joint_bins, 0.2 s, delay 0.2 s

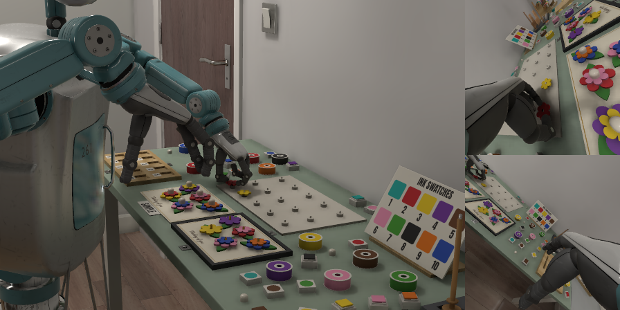R joints 110 98 -70 136 -76 75 -168, 361 -324 263, 0 0 -100, 86 50 0, 96, tips 15 -12 123, 21 106 124, 4 106 125. L joints 107 98 -124 122 76 -30 -4, 389 382 12, 0 0 -100, -86 50 0, 13, tips 17 -26 106, 17 -65 108, 6 -43 71. Torso joints 243. Base. Camera 562 -1302 564, -10 96 -27, 99 10 0

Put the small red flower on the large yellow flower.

128 128 128 128 128 128 128 255 128 128 128 128 128 128 128 128 128 131 126 142 138 145 111 112 31 128 128 128 128 128 128 128 128 128 128 128 128 128
